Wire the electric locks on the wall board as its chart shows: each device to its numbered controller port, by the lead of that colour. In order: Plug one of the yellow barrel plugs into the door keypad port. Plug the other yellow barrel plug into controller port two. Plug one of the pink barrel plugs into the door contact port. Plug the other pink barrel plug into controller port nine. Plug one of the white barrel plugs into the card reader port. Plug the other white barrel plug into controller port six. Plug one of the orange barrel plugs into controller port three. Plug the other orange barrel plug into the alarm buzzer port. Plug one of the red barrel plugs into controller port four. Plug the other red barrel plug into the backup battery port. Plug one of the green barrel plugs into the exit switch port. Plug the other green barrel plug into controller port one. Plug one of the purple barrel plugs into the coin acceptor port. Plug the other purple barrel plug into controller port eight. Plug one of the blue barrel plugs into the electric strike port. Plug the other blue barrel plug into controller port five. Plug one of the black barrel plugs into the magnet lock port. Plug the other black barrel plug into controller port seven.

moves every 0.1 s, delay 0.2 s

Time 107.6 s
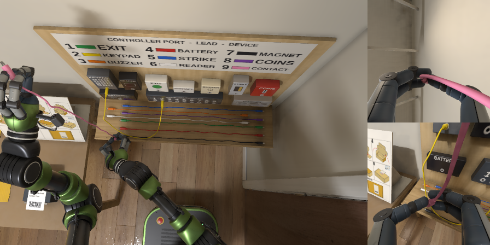C578 R423772295472548583592489537000t500492627i512507629m488512631e516750194 L418616300527418550497552586000t500506626i512496628m488487631e412734233

Rm500488493
Rm500487493
Rt500508496
Rm500487492
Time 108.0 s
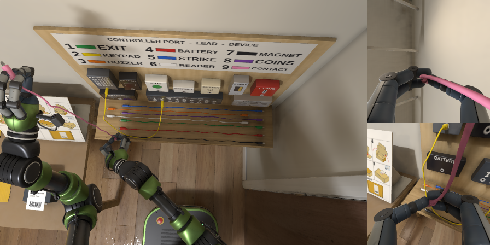C578 R423772295472548583592489537000t500492627i512505629m488512631e516750194 L418616300527418550497552586000t500506626i512496628m488487631e412734233

Rm500486492
Rt500508495
Ri500496498m500485491
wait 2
Rt500509495m500485490
hold
Rm500484490
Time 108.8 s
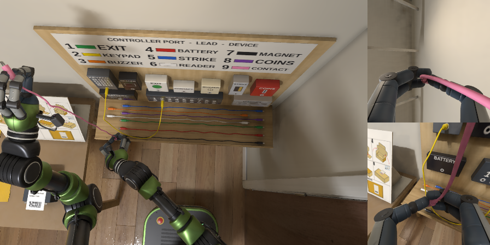C578 R423772295472548583592489537000t500493627i512504628m488512631e516750194 L418616300527418550497552586000t500506626i512496628m488487631e412734233

hold
Rt500510494i500496498m500483489
hold
L507508498499500500500
L517526498496501501500
R508496497505499497500 L526543498493501502500
R521492495514497492500 L532552498491501502500
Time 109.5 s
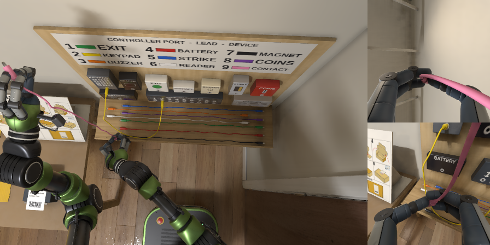C578 R423772295472548583592489537000t500493627i512504628m488512631e516750194 L419617300527418551497552585000t500506626i512496628m488487631e412735232

R533488492522496486500 L534555499491501503500
R540487491526495483500 L534555498491501504500
R541486492526494481500 L534555499490502504500
R542487493526494480500t500509495i500497498m500483488 L533555499490502505500
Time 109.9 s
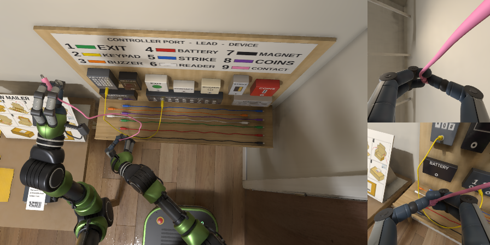C578 R431768293474533590588470537000t500493627i512504628m488512631e522754188 L430637300530425559497561579000t500506626i512496628m488487631e422746218

R543489494526494480500 L532556499490502505500
R546492495525494479500 L532556499491502506500
R550496497524494478500 L532555499491503506500
R553499499523494477500 L533555499491503507500
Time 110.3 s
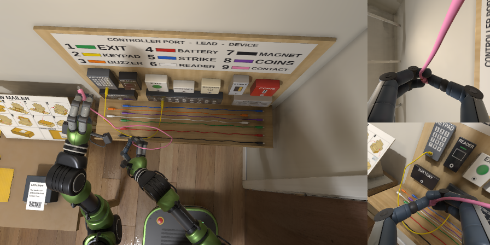C578 R446764292472511595575441529000t500493627i512504628m488512631e532756179 L441656301535434567495570571000t500506626i512496628m488487631e428753204

R556503501522494476500t500512492i500494496m500486493 L533555499490503507500
R558505503521493476500 L532556499490503508500
R559506504520493475500 L532556500490504508500
R560507504520493474500 L531555500491504508500
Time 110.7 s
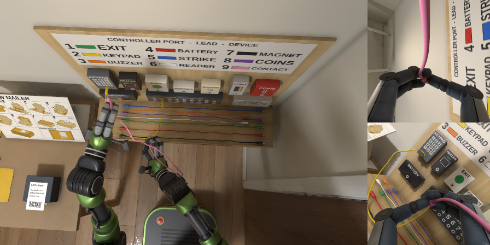C578 R462764292466497594557420518000t500493627i512503628m488512631e538757173 L451673301541444572492576565000t500506626i512496628m488487631e430755194

R560507504520493474500 L531555500491504509500
R561507504519492474500 L531555499491505509500
R561507504518492473500 L532555499492505510500
R561507504517492473500 L532555500492505510500
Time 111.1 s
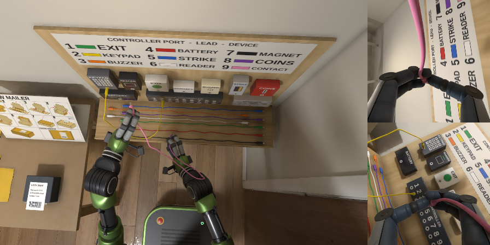C578 R484766294454486588526403498000t500494627i512502628m488512632e543757164 L463695302550458575486582555000t500506626i512496628m488487631e432757182

R560509506517492472500 L532556501492506510500
R558512511516492472500 L531555503491506511500
R554516519515492472500 L531554506491507512500
R549521526513493472500 L532553510491507513500
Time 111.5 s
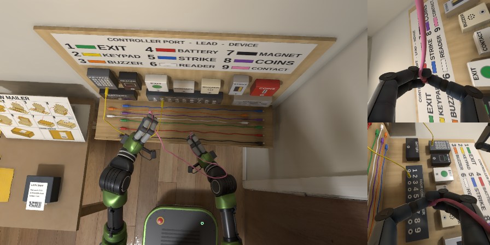C578 R504769297441486579496402480000t500494627i512502628m488512632e542757163 L474714302559471575480585549000t500506626i512496628m488487631e432758178

R542526534511493473500 L532551514491508513500
R536529539509494475500 L533550517490509514500
R527529545507495480500 L532549521490510514500
R518527550504497486500 L532547525490510514500
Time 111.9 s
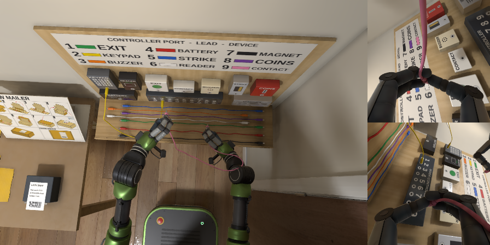C578 R519778307431495572469412464000t500494627i512502628m488513632e542757175 L485732307569488572471586542000t500506626i512496628m488487631e433757182

R510521544 L527543532491508512500
R505512527 L519537542494506508500
L511526539
R500500501 L504514525
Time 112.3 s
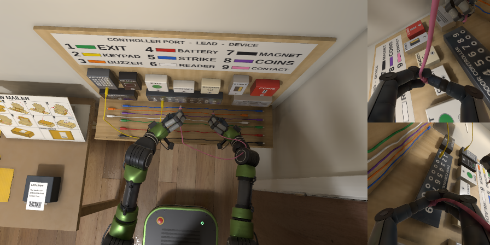C578 R524786322428500570461417460000t500494627i512502628m488513632e545755192 L495748318576505565463586536000t500506626i512496628m488487631e437755195

L501504509499500501500
hold
hold
hold
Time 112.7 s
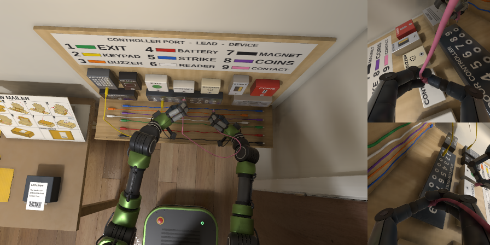C578 R524786323429501570460417460000t500494627i512502628m488513632e545754192 L496752324577507563463586536000t500506626i512496628m488487631e438753201

hold
hold
R499499500 L499499499
hold
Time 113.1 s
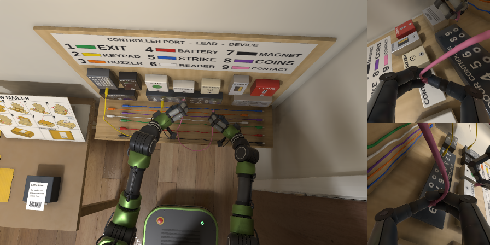C578 R524786323429501570460417461000t500494627i512502628m488513632e545754192 L496752324577508564462586535000t500506626i512496628m488487631e438753201

hold
R499499499 L499499499
hold
hold
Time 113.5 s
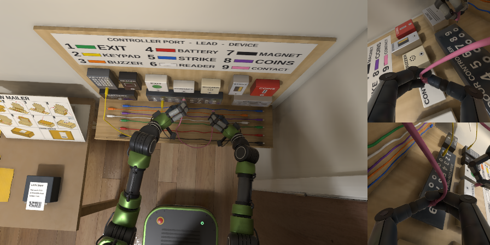C578 R524786323429501570460417460000t500494627i512502628m488513632e545754193 L496752324577508564462586535000t500506626i512496628m488487631e438753201

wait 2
R500499504501501500500 L500499504501499500500
R500499509502501500500 L500500508502499500500
R501499512502501500500 L500500512502498500500
R501500513502501500500 L500500513502498499500
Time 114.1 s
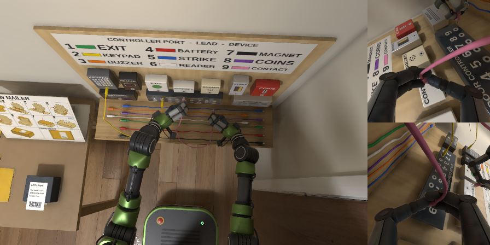C578 R524786323429501570460417460000t500494627i512502628m488513632e545754193 L496752325577508564462586535000t500506626i512496628m488487631e438753202

R501500511 L500499511
R500500508 L500499507
R500499505500501500500 L500499505
R500499504 L500500504
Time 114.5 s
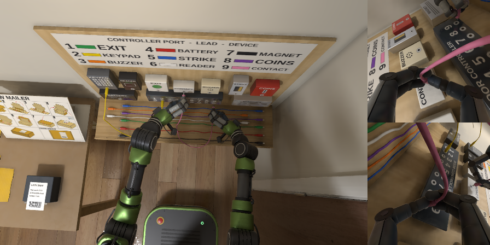C578 R524787328430499571459418459000t500494627i512502628m488513632e545753197 L496752329575506565462585536000t500506626i512496628m488487631e439752204

R500500504 L500500504
R501500505 L500500505
R501501506 L499501506
R501501507 L499501507
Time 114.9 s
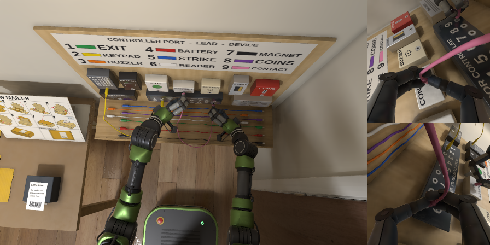C578 R524786330430499572459418459000t500494627i512502628m488513632e545752199 L496752331575505566462585537000t500506626i512496628m488487631e439752206

R500501507 L500501508
R500502508 L500501509
R500501509m500483491 L500501510
R500501509 L500501510
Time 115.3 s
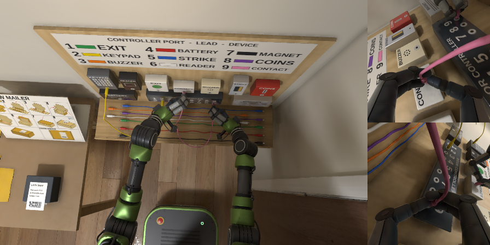C578 R524787331430499572459418459000t500495626i512502627m488514632e545752201 L496752332575505566462585537000t500505625i512496627m488486631e440751207

R500501508 L499501508
R499502506 L498500507
R500502505 L499501507
R501502505
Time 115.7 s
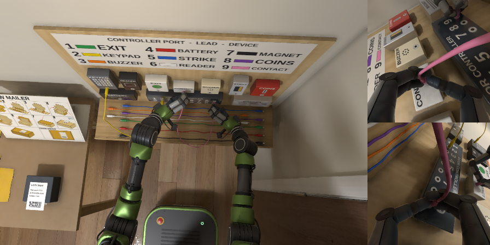C578 R524787332430499572459418459000t500495626i512502627m488514631e546751203 L496752333575505566462585537000t500505625i512496627m488486630e440750209

L500501506
R502501505 L501501506
R501500505 L501500506
R500499505 L500499506
R500500506
R500501506 L500500507
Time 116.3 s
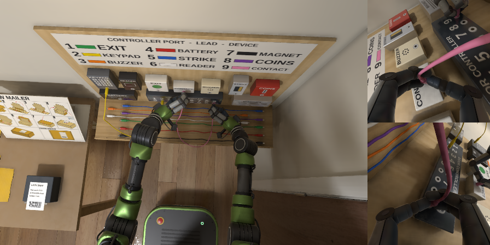C578 R524787332430499572459419459000t500495626i512503627m488515631e546751203 L496752333575505566462585537000t500505625i512496627m488485630e440751209

hold
hold
hold
R500500504500500500500t500504497i500497498m500490496 L500500505500500500500t500496498i500503499m500508497
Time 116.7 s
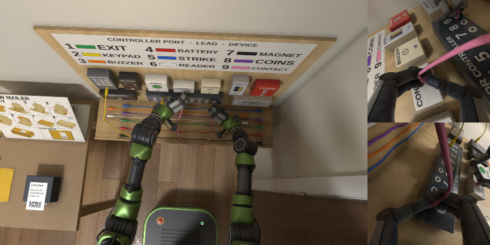C578 R524787332430499572459418459000t500496626i512503627m488515631e546751203 L496752333575505566462585537000t500505625i512496627m488485630e440751209

R499499502t500499500i500499500m500499500 L499500503t500500501i500501500m500501500
Rt500499500i500501500m500501500 L499500502t500502500i500499500m500499500
R499500501t500497500i500503500m500502500 Lt500503500i500497500m500498500
Rt500496500i500504500m500503500 L500499501t500504500i500496500m500497500
Rt500491501i500512501m500506499 L499499500t500510502i500488502m500493500
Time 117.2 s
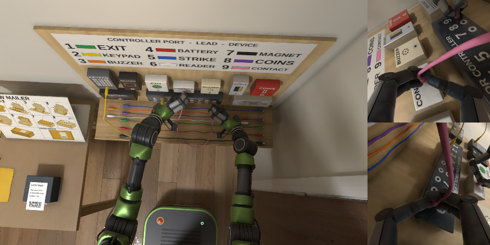C578 R524787332430499572459419459000t500494626i512504627m488517632e546751202 L496753333575505566462585537000t500506625i512495627m488483630e440751208

R499498499t500484503i500522503m500513499 L499498499t500516503i500480503m500487500
R500498497t500493503i500515504m500505499 L498497498t500508503i500485504m500494500
R504498493t500487503i500516502m500507499 L495497494t500511502i500480502m500492500
R507498490t500483502i500512501m500509504 L492499490t500513502m500492505
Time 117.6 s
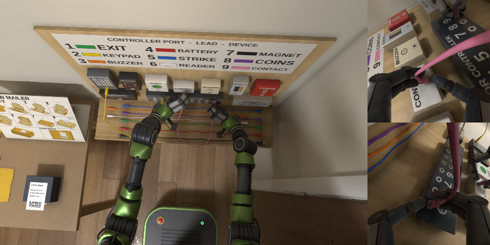C578 R524787333430499572459418459021t500484626i512519629m488526631e546751202 L496753334575505566462585537024t500518627i512481629m488474631e440751208

R510499488t500486501i500509500m500506502 L489499489t500512501i500492500m500494501
R510499486i500504500m500502499 L488498488i500498500m500499499
R510497483t500498500 L488498486t500503500m500501497
R509494478 L489497482
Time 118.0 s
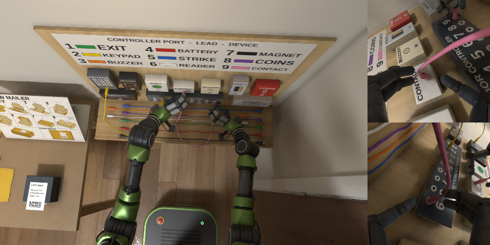C578 R527787330430499572459418459047t500468630i512532631m488533633e546752200 L493752331575505566462585537047t500531629i512467630m488467633e439752206

R507489471 L490495474
R505484465 L491494466
R502482461 L491492460
R502481459 L492492458
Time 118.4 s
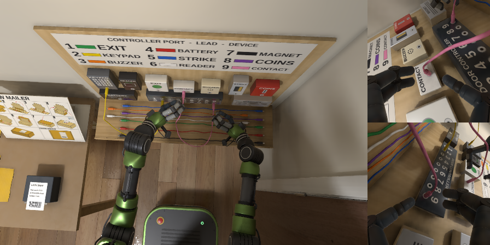C578 R530784321430499572459418459048t500467630i512532631m488532631e545755189 L489751323575506566462585536048t500533629i512467631m488468631e436754198

R502481459 L492492458
R502481460 L493492459
R502481460 L492492459
R502482462 L493493461
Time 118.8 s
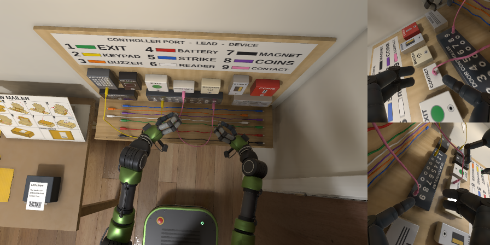C578 R531778307431500572459418460048t500467630i512532631m488532631e543757176 L487749309575506566462585536048t500533629i512467631m488468631e434757186

R501487472 L495495472
R500492485 L497497484
hold
hold
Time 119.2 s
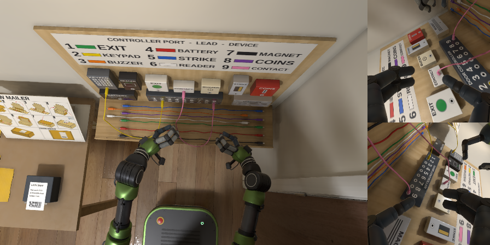C578 R532773297431499572459418459048t500467630i512532631m488532631e541758166 L485747299575505566462585536048t500533629i512467631m488468631e432758177

hold
L500499499
L496500490498495495500t500495500i500506500m500505500
L490503476492486485500
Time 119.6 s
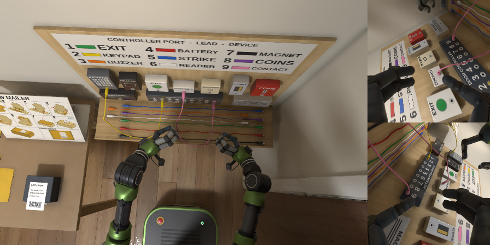C578 R532773297430499572459418459048t500467630i512532631m488532631e541758166 L485747299575505566462585536048t500533629i512467631m488468631e432758176

L485506464487478477500t500495500m500505500
L482507456484473472500t500495500i500505500m500505500
R495495490499500503500 L479507457484471470500t500498500i500501500m500501500
R487487474497500508500 L476507463484470470500t500493497i500505498m500505498
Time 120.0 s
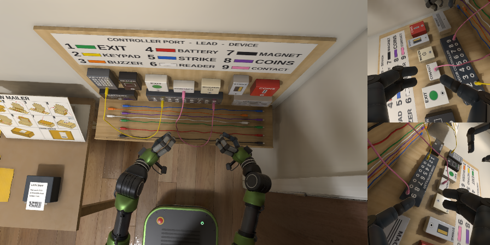C578 R532773297430499572459418459048t500467630i512532631m488532631e541758166 L482748292564500577473594522038t500528629i512473630m488473631e429757168

R479480460494500513500 L474507472485470470500t500498499i500502499m500502499
R474475453492500517500 L472506479486469470500t500493497i500506498m500506498
R468475454490500519500 L470506485486469470500t500499501i500501501m500501501
R460478460488499521500 L469506490486469470500t500502502i500500501m500500501
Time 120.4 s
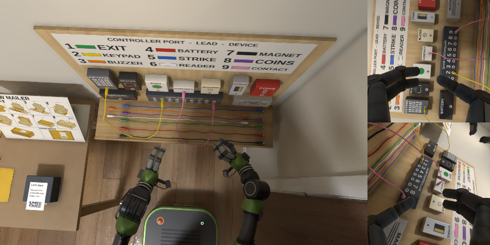C578 R526768287431495572469412464048t500467630i512532631m488532631e538757156 L472751280529500596507600498027t500522628i512477629m488477629e420754150

R452484471486499522500 L468506495486469470500
R445490483485500522500 L467505498487468470500i500499501
R441495493483500521500 L467505501487468470500
R439498499482500521500 L466505502487468471500
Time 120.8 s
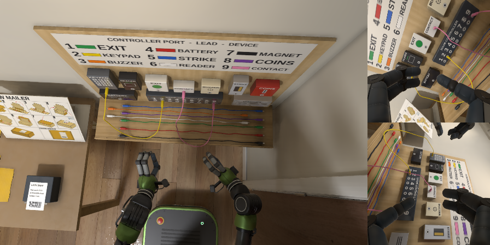C578 R514762276433490573489403477048t500467630i512532631m488532631e538755147 L462753277499509600539592492028t500523629i512478630m488478630e418753148

R438499502481500520500 L466505503487468471500
R437500503480501518500 L465504503488467471500
R437499503479501517500 L464504503488467471500
R437499503479501516500 L464504503488467470500
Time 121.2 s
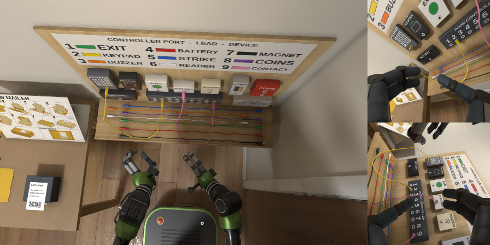C578 R493761275436490576513401498048t500467630i512532631m488532631e544755147 L450755278469529591569572500029t500524630i512477631m488478630e421755152

R437500503478501515500 L463504503489467471500
R437504503477502514500 L463504504489467471500
R439509503477502513500 L463505504489467471500
R441516502477502511500 L463507505489467471500
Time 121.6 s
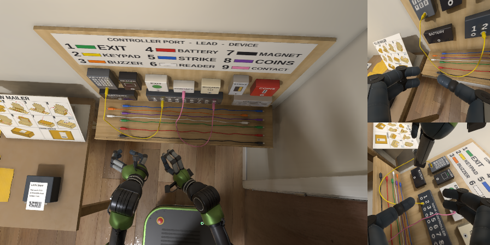C578 R472761277439498579531408522048t500467630i512532631m488532631e546757156 L437757278452554569586546523029t500524630i512477631m488478630e427756160

R444523502477502510500 L462509507490467472500
R447529502476502508500 L462511510490466472500
R458526501480501506500 L463514513490466472500
R474516500 L463517517490466472500
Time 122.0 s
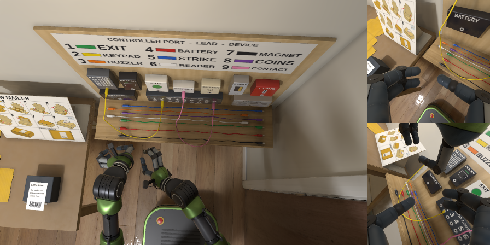C578 R453768278441512580544422544048t500467630i512532631m488532631e542758168 L424761280453578542583521552029t500524630i512477631m488478630e431758172

L464522521490466473500
L466527525491465473500
L470532530492466474500
R501499499500500500500 L474537535493467476500
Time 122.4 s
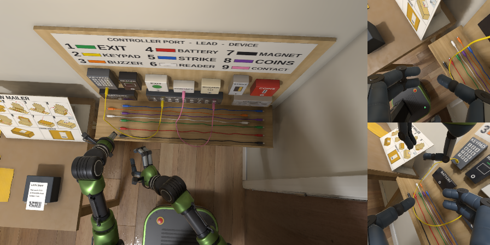C578 R444773278441521578547430554048t500467630i512532631m488532631e537757175 L412768286470594516560505580029t500524630i512477631m488478630e430757186

L480540540494470479500
L488542543496474484500
L497543544498480490500
L505543545500485496500
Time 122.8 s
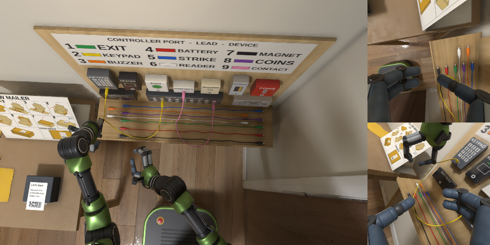C578 R444773278441521578547430554048t500467630i512532631m488532631e536757175 L404781298495600501527501596029t500524630i512477631m488478630e424754200

L511542545501490499500
L513542546501492502500
L512534537502495502500
L509521523502497502500
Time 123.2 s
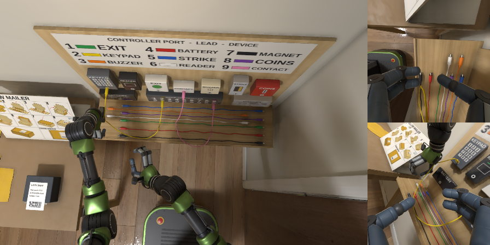C578 R444773278441521578547430554048t500467630i512532631m488532631e536757175 L404795313502600498509501600029t500524630i512477631m488478630e422749211

hold
hold
hold
hold
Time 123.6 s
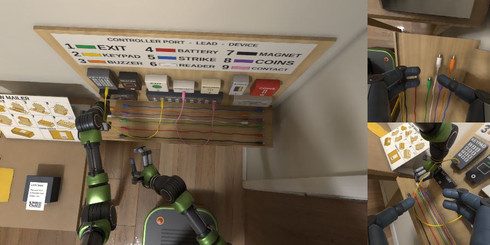C578 R444773278441521578547430554048t500467630i512532631m488532631e536757175 L407803321500600499505501600029t500524630i512477631m488478630e422746219

hold
hold
hold
R501500499 L501499499
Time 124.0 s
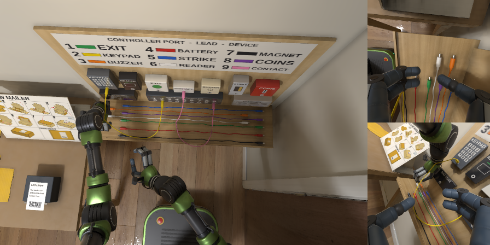C578 R444773278441521578547430554048t500467630i512532631m488532631e536757175 L407803321500600500505500600029t500524630i512477631m488478630e422746218

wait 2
R501499499 L500507505t500499500i500501500m500501500
L500514510
L500519513
L500519512
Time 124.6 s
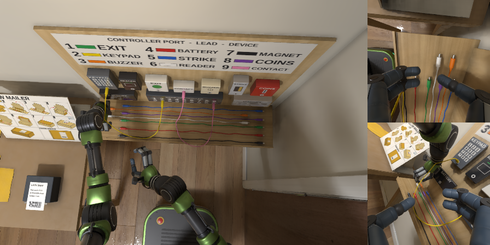C578 R444774278441521578547430554048t500467630i512532631m488532631e537757175 L407803321500600500505500600029t500524630i512477631m488478630e422746219

L500518509
R501499499 L501516506
L501514502
L501513500
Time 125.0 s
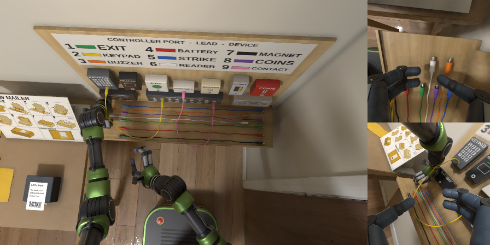C578 R444774278441521578547430554048t500467630i512532631m488532631e536757175 L407811326500600500505500600027t500523630i512478631m488478630e422742225

L501512499
L500511500
L500507499
hold
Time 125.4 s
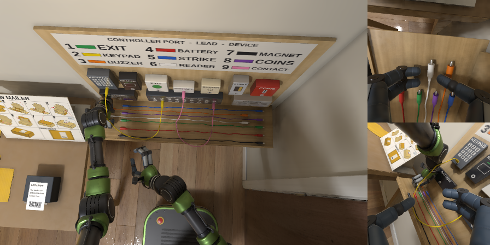C578 R444773278441521578547430554048t500467630i512532631m488532631e537757175 L407816327500600500505500600027t500523630i512478631m488478630e421741226

hold
L501501498t500501501
Lt500497500i500504500m500504500
Lt500496500i500505500
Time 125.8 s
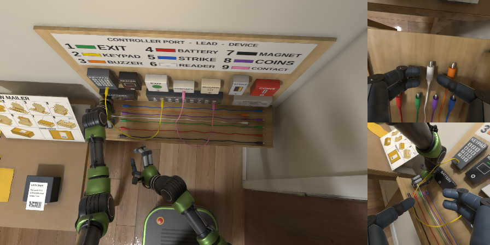C578 R444773278441521578547430554048t500467630i512532631m488532631e537757175 L407817327500600500505500600027t500522629i512478631m488478630e421741226

Lt500496500i500505500m500505500
Lt500496501i500505500m500505501
Lt500496501i500505500
Lt500496501i500505500m500505500
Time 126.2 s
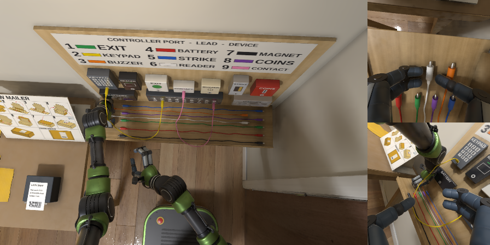C578 R444774278441521578547430554048t500467630i512532631m488532631e537757175 L407817327500600500505500600020t500519629i512482631m488482630e421741226

Lt500495500i500505500m500506500
Lt500495500i500505500m500506500
Lt500495500i500505500m500505500
Lt500501500i500500499
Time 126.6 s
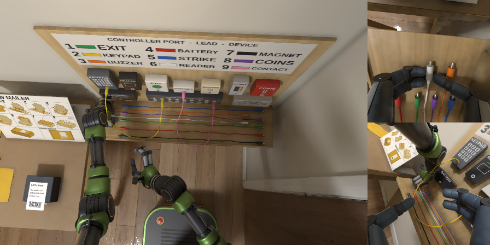C578 R444773278441521578547430554048t500467630i512532631m488532631e537757175 L407817327500600500505500600008t500514629i512488631m488489631e421741226

Lt500498498i500502498m500502498
Lt500495498i500504498m500504498
Lt500495498m500503498
hold
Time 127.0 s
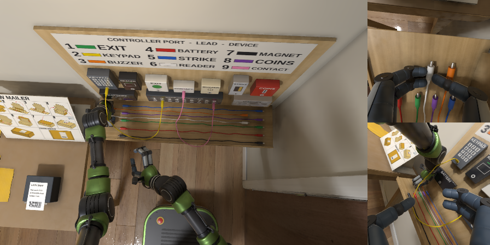C578 R444773278441521578547430554048t500467630i512532631m488532631e537757175 L407817327500600500505500600007t500514629i512489631m488491631e421741226

hold
L500497497
L500494497
L500490498
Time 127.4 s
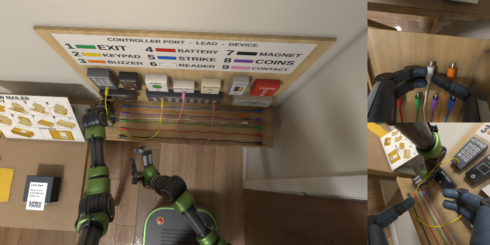C578 R444773278441521578547430554048t500467630i512532631m488532631e537757175 L407817327500600500505500600005t500513629i512490631m488491631e421741226

L501487497500500501500
L500482494501501504500
L499477489501502507500
L499473484501503510500
